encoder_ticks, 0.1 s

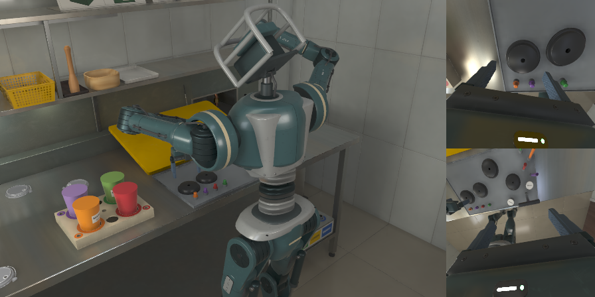R joints 130 62 -99 97 -67 113 -141, 401 -338 434, 0 0 -100, 0 -100 0, 110. L joints 93 19 -114 95 90 -66 61, 435 49 90, 0 0 -100, -27 -96 0, 97. Torso joints 488. Base. Camera -811 868 902, 70 -57 -43, -64 -77 -2
3531,2752,917,3154,1285,3338,439,110,3102,2259,746,3133,3077,1292,2738,97,488,0,0,2048

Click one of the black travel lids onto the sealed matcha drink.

3531,2753,917,3154,1285,3338,439,110,3099,2255,747,3128,3074,1295,2740,97,488,0,0,2048
